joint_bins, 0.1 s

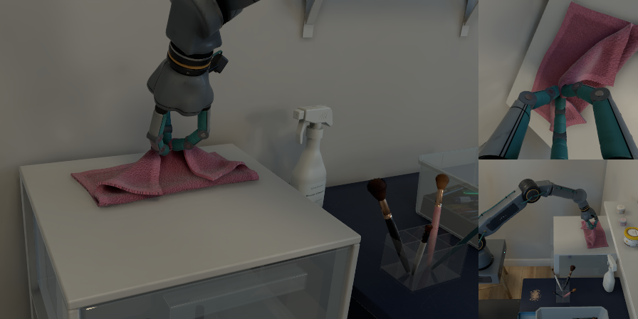R joints -23 53 64 -26 47 -163, 748 250 946, 42 1 -91, -90 -3 -42, 3, tips 0 -4 146, 11 7 141, -8 9 147. Torso joints 507. Camera 14 533 1225, 81 -46 -36, -46 -88 7

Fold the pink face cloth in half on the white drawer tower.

128 130 131 123 119 138 53 128 128 128 128 128 128 128 128 128 128
